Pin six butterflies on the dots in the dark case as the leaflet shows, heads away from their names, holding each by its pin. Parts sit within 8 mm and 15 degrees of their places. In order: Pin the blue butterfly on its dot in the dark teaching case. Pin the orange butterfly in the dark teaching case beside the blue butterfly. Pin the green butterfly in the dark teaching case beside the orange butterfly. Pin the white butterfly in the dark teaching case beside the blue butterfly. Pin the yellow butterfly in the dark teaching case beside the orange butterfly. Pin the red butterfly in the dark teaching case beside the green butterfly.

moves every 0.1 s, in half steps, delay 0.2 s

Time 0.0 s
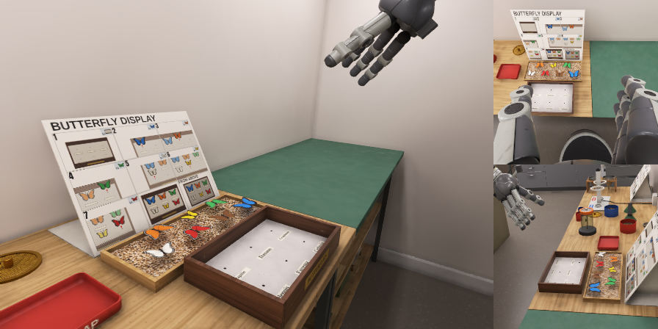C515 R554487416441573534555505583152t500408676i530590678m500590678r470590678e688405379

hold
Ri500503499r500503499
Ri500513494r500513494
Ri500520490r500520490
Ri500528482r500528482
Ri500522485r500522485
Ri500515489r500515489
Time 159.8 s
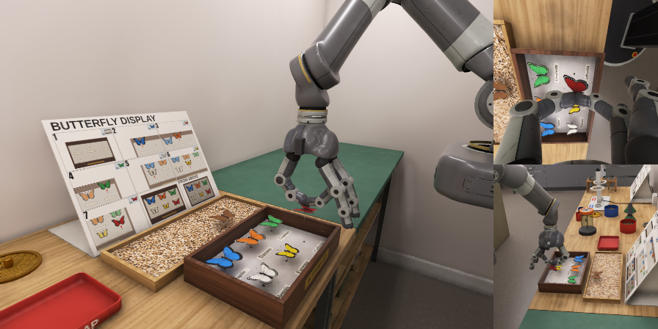C515 R537561400504600498584496446000t500489658i530595676m500506660r470595676e593431453

R504544504510500493500
R504544506508500494500
R502538504
R500528500e480520503
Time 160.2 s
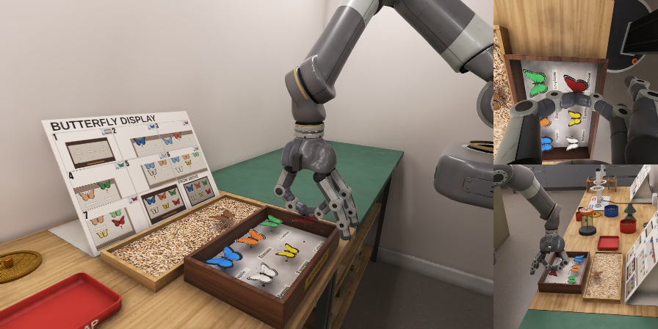C515 R537569402509599505584495446000t500490658i530595676m500507660r470594676e585434449

R500518500e488514503
R502514500e492508502
R502510500e494506500
Re498504500
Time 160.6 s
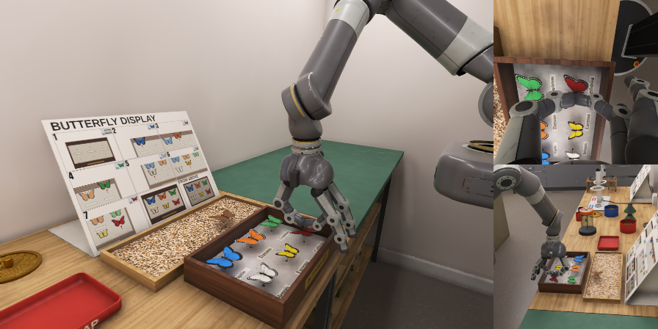C515 R538576403510599507584495445000t500490658i530595676m500507660r470594676e580439449

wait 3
Rt500504498m500495498
R500502500t500501500m500499500
Rt500498500m500501500
Rt500497500m500503500
Rt500495500m500505500
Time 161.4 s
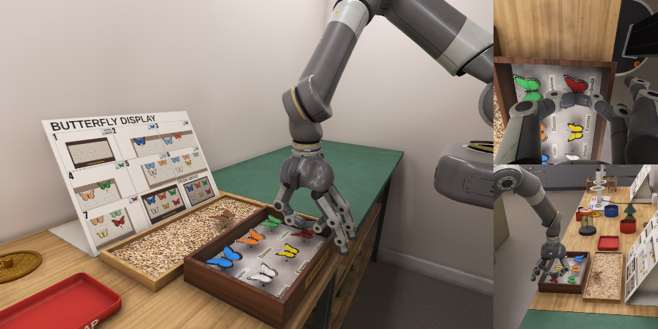C515 R538576402510599507584496446000t500490658i530595676m500507660r470594676e580439449

Rt500494500i500509496m500508500r500509496
Rt500496500i500516491m500506500r500519489
Ri500517491r500520489
Ri500516490m500501500r500519488
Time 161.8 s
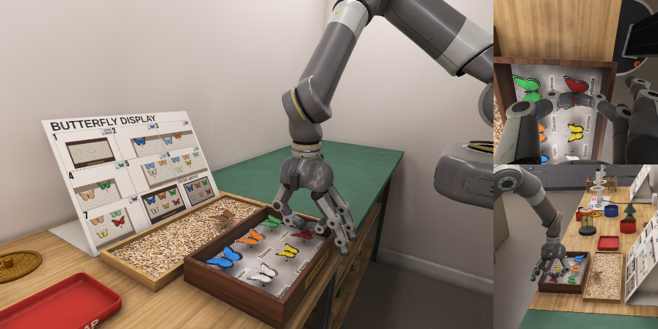C515 R538577403510599507584496446004t500485657i530599674m500513660r470598675e580439449

Ri500513491r500513491
Ri500511491r500509493
Ri500508493
Rt500495500m500504500r500503497
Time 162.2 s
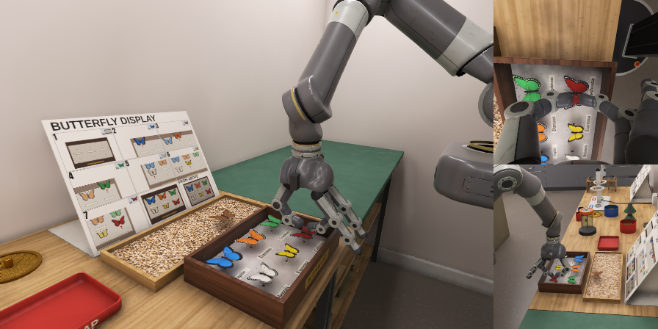C515 R538577403510599507584496446008t500484657i530618663m500515660r470620661e580439449

R500494500t500487500m500513500
R500486500t500479502m500521502r500503497
R500476502t500479506m500520506r500504496
R502464502t500485506
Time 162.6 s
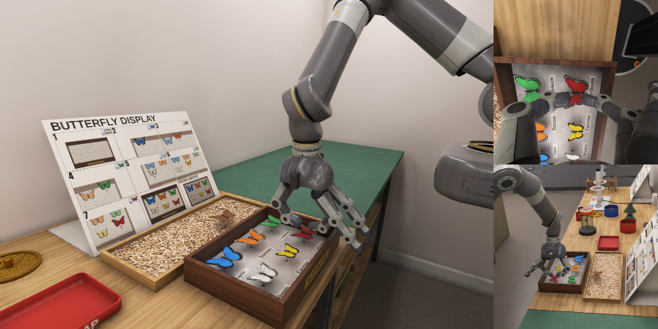C515 R538576402510599507584496445021t500477657i530624657m500521660r470622660e580439449

R504430500500500504500
R506400498499500510500e581434490
R510402499497500516500r500503497e595434489
R510420501497498520500e597440483
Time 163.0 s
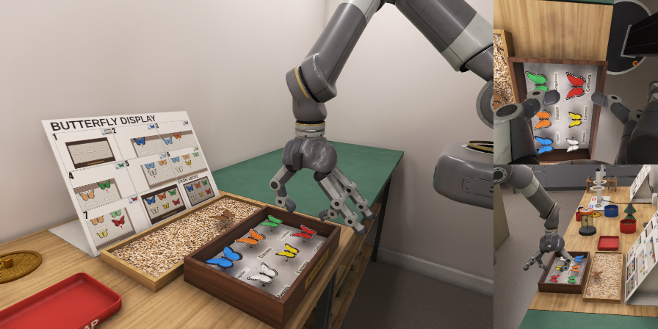C515 R538564403507600507584498446055t500460663i530624657m500538666r470622660e587432448

R510426501497498522500e602440469
R510438501497500520500e596446461
R510454501497500518500r500503497e580464472
R508464500497500518500e568482493
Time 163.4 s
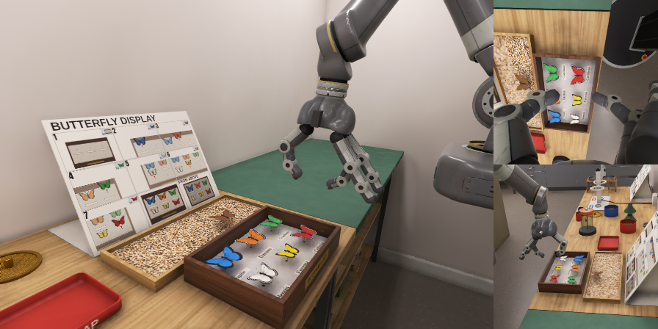C515 R540545403491599505584510446056t500459664i530624657m500538666r470621660e609418443

R508464502497500518500e563492513
R510464501497498516500r500503497e561502527
R510464501497498516500e560510537
R510462501495500522500r500503497e569520552
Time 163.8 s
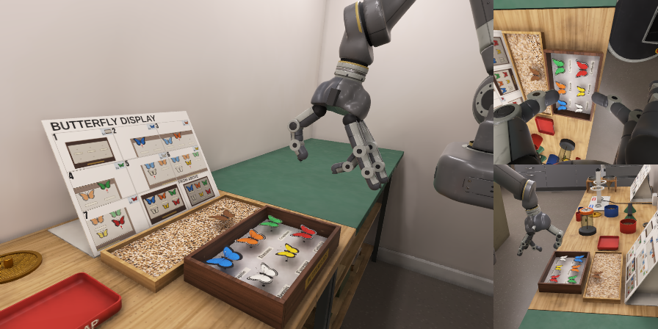C515 R542537403478597503582520446056t500459664i530624657m500538666r470620661e625412440

R512458501495500526500r500503497e575526558
R512468501497500522500r500503497e560522543
R506482500499500514500r500503497
R500494498500500506500r500503497
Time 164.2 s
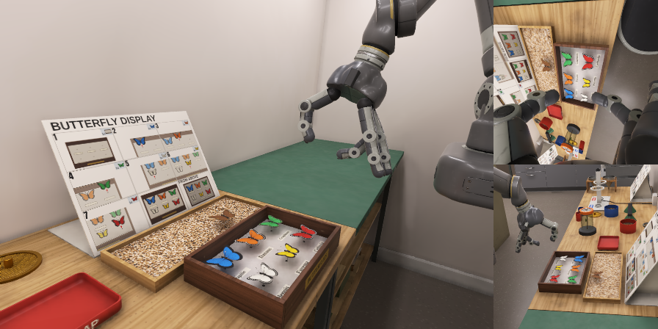C515 R544528403462592500578532446056t500459664i530624657m500538666r470618663e640416450

Rr500504496
hold
Rr500506495
hold
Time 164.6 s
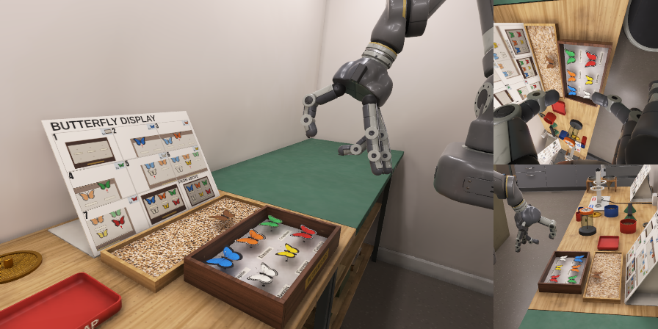C515 R544527403458591500576535446056t500459664i530624657m500538666r470615665e645418453

hold
Rr500505496
Rr500505496
Rr500505496
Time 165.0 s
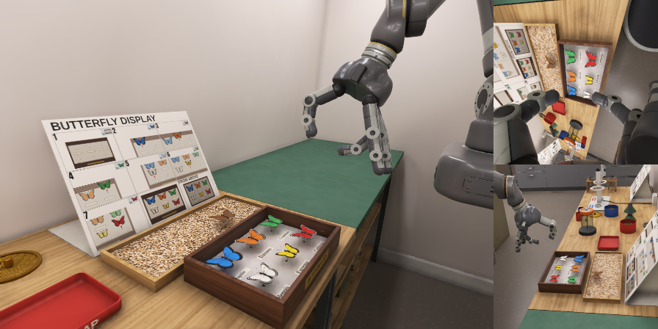C515 R544527403458591500576535445056t500459664i530624657m500538666r470618663e645418453

Rr500505496
hold
hold
Rr500502498
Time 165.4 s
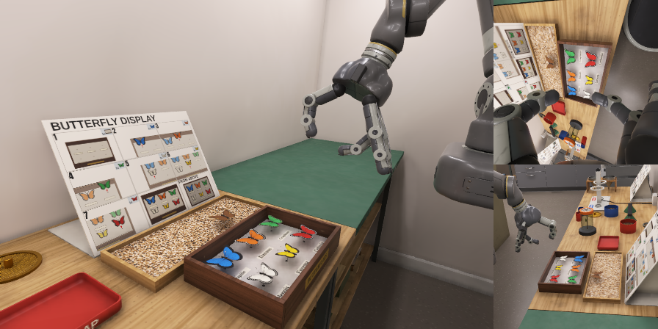C515 R544527403458591500576535445056t500459664i530624657m500538666r470623658e645418453

hold
hold
hold
hold
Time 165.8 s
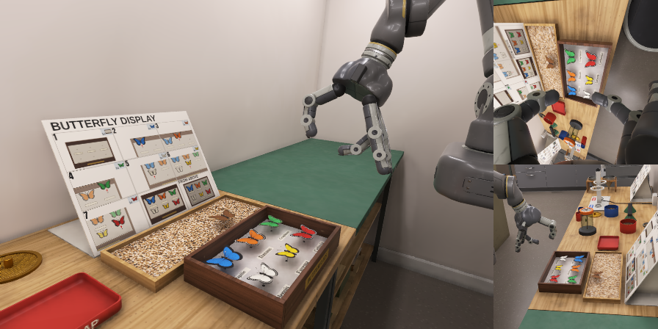C515 R544527403458591500576535445056t500459664i530624657m500538666r470623659e645418453

done
